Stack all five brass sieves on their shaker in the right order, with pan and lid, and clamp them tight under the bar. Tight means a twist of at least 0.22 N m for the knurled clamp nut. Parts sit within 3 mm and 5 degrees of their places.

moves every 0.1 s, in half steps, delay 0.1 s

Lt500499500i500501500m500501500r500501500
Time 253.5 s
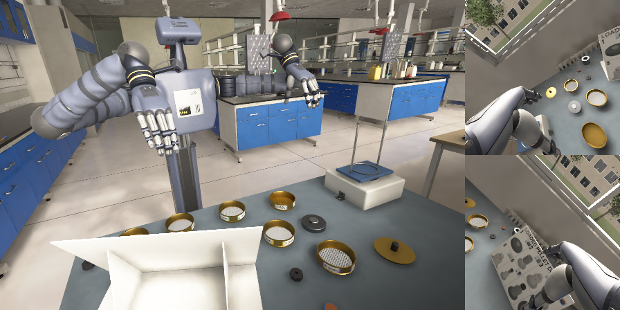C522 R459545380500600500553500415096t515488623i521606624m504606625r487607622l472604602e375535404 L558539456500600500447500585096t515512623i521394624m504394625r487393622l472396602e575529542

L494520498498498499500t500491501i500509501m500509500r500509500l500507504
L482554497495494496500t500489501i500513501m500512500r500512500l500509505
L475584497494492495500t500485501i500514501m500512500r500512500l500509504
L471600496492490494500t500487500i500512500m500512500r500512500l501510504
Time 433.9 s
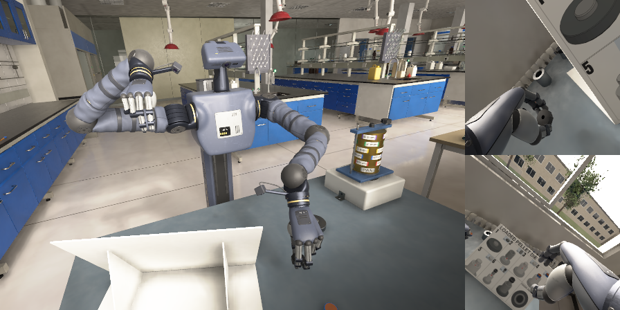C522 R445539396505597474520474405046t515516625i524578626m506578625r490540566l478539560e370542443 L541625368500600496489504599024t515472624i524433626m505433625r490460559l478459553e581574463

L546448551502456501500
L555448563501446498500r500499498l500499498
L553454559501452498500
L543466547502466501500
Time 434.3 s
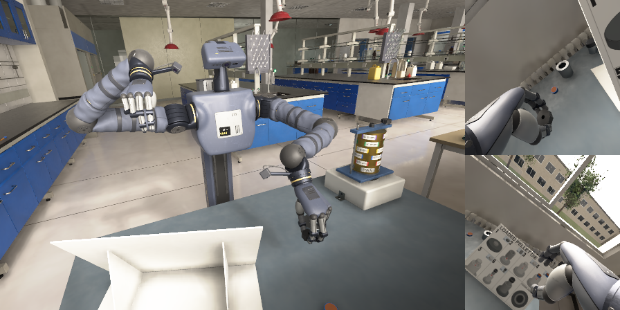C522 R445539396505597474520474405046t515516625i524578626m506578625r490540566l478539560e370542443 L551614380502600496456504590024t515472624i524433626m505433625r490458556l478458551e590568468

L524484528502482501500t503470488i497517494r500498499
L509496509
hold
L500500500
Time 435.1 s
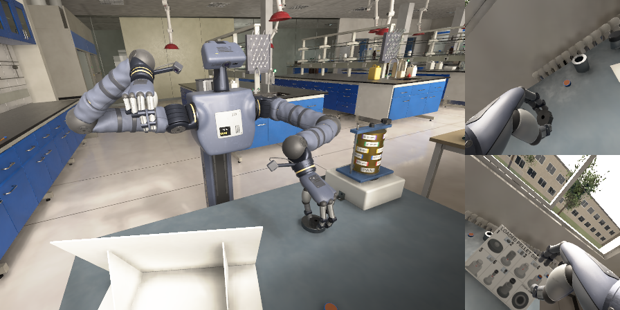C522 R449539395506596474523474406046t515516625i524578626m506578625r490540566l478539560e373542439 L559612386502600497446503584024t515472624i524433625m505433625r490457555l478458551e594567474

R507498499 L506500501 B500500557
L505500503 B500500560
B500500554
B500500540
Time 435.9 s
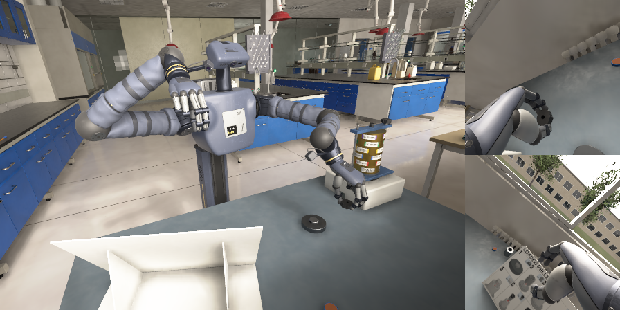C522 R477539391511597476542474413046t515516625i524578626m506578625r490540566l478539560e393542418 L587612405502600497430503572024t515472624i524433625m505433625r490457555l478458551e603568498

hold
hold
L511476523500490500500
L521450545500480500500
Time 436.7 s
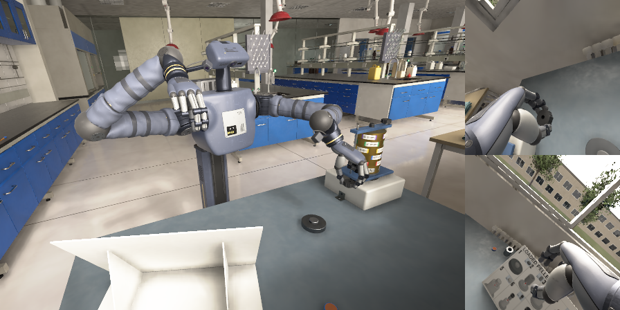C522 R477539391511597476542474413046t515516625i524578626m506578625r490540566l478539560e393542418 L594596421503600497414504551024t515472624i524433625m505433625r490457555l478458551e609561506

Re501502499 L537428576501450501500e517434529
L537428576503444500500e512416526
L537426576503440500500e504406525
L539422574501438499500e499400531
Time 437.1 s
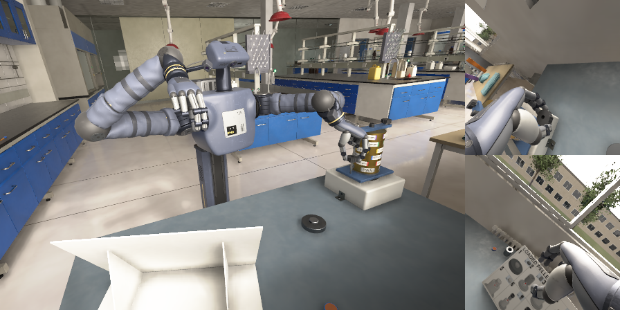C522 R477539391511597476542474413046t515516625i524578626m506578625r490540566l478539560e393542418 L602581437503600499401503513024t515472624i524433625m505433625r490457555l478458551e612545512

L540420573500440500500e489388536
L540418570501442501500e480380541
L538418568501444501500e470382543
L537420567501448501500t502470489i497518494m501514494e463394542
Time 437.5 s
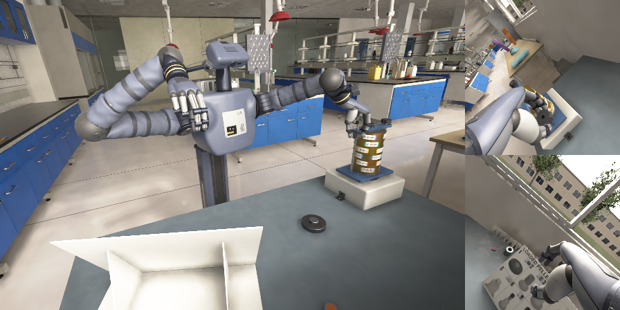C522 R477539391511597476542474413046t515516625i524578626m506578625r490540566l478539560e393542418 L611564452503600500404503471024t515472624i524433625m505433625r490457555l478458551e608521521

L536430562500454500500e464414538
L533446553501460499500e468434530
L527470542503468500500e479458521
L519494533501476501500t504473490i498516495m500512495e487478515
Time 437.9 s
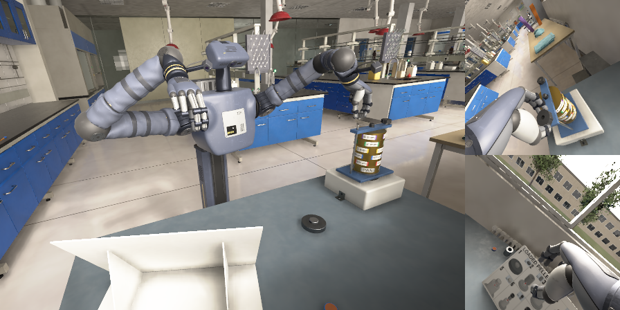C522 R477539391511596476542474413046t515516625i524578626m506578625r490540566l478539560e393542418 L618553464503600502417503444024t513473624i523434625m507433625r490457555l478458551e602507528

L513522519500486500500t504478493i498512496m500510496e495490509
L505538507e501502501
L500530500e503506497
L500514500t504478493
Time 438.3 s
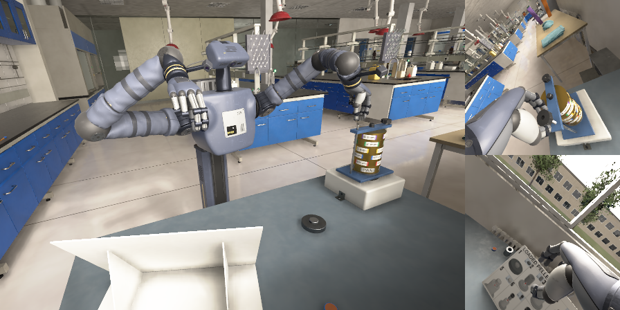C522 R477539391511597476542474413046t515516625i524578626m506578625r490540566l478539560e393542418 L619558466503600502421503439025t513473624i523433625m507433625r490457555l478458551e602506530

hold
hold
L499508499
L500518497501500501500
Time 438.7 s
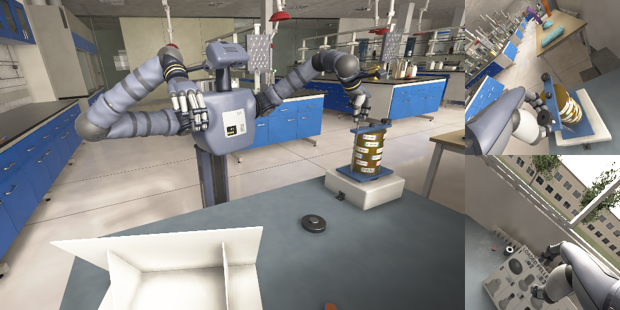C522 R477539391511597476542474413046t515516625i524578626m506578625r490540566l478539560e393542418 L619559466503600502421503439025t514473624i523433625m507433625r490457555l478458551e602507529

L501518499
L501512499
L500506500
Lt505478494m499510497
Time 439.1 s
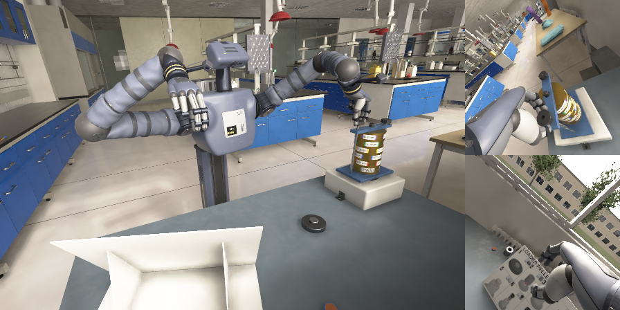C522 R477539391511597476542474413046t515516625i524578626m506578625r490540566l478539560e393542418 L619562466502600502421503439025t514473624i523433625m507433625r490457555l478458551e603508529

Lt505475492i499514496m499511496
L500502500t505478493i499513496m499510497
hold
L499506499
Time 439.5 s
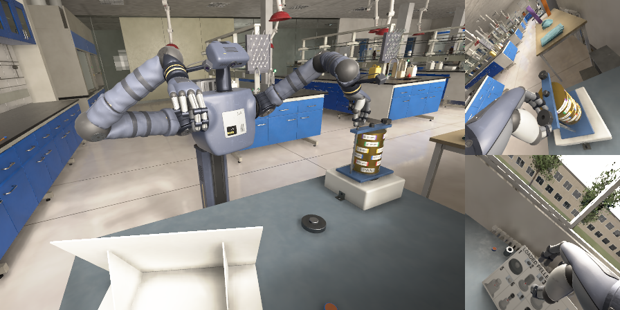C522 R477539391511597476542474413046t515516625i524578626m506578625r490540566l478539560e393542418 L619562466502600503421503439025t515473624i524433625m506433625r490457555l478458551e603508529

L499512499
L500514500
L500510500499508501500t503475492i497515496m500511496
L500504500499544501500t503473490i497516495m500512495
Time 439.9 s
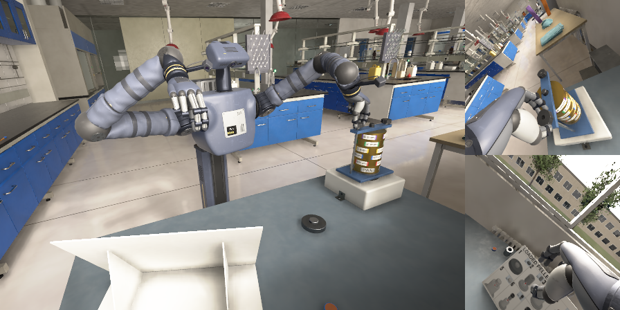C522 R477539391511597476542474413046t515516625i524578626m506578625r490540566l478539560e393542418 L619565466502600503419503441025t515473624i524433625m506433625r490457555l478458551e604509529

L500500500497582500500t503470489i497517495m500514495e517504571
L499500501499602499500i498518494
L500500500500606500500t504469489
L500500500500606500500e524544599
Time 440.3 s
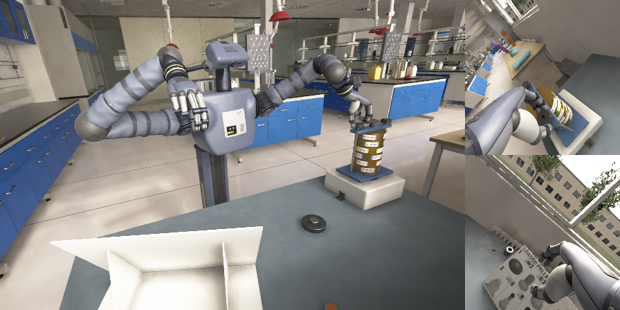C522 R477539391511597476542474413046t515516625i524578626m506578625r490540566l478539560e393542418 L619565466503600500400503505024t515473624i524433625m506434625r490457555l478458551e608513547

L500500500500606500500
L499500499500606500500
L500500500499600499500e511560572
L500500500497564500500
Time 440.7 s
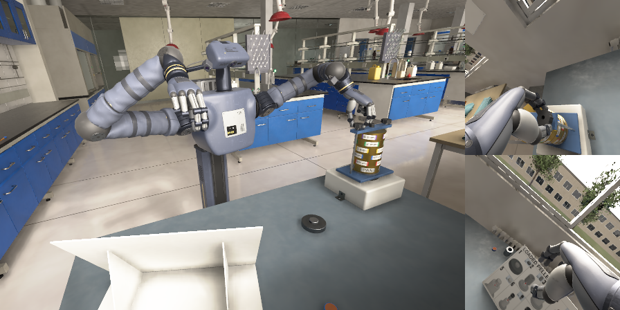C522 R477539391511597476542474413046t515516625i524578626m506578625r490540566l478539560e393542418 L619565466502600499431503573024t515473624i524433625m506434625r490457555l478458551e612525565

hold
hold
hold
L501500496t502476492i498513496m500510496
L504498493t501492498i499505499m500504499
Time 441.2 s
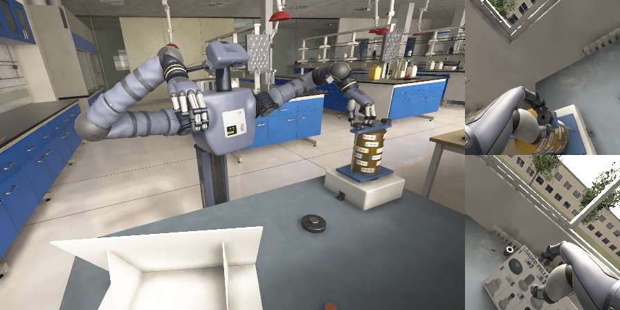C522 R477539391511597476542474413046t515516625i524578626m506578625r490540566l478539560e393542418 L619565466502600497439503579024t516473624i524433625m506434625r490457555l478458551e612527567

L508498488t500501500i500499500m500499500
L513498485t500501500i500497500m500497500
L528500490t500500499i500495500m500495500
L542502495t501498499i500494500m500495500
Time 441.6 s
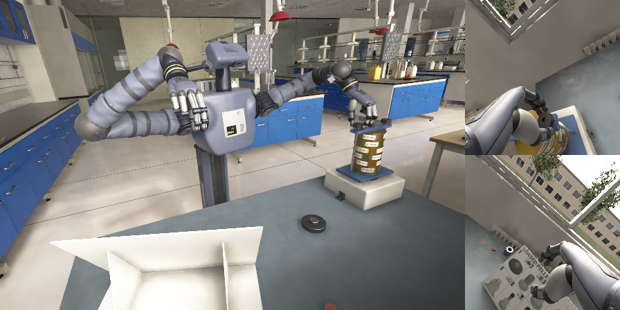C522 R477539391511596476542474413046t515516625i524578626m506578625r490540566l478539560e393542418 L621564464501600498439503579038t517485625i524431625m506432625r490457555l478458551e613526565

L547502486t499499499i500492500m500492500r500502504l500502504
L539502471t498494499i500494500l500501503
L516502455t501491499r500502507l501502506
L490500451t503491499
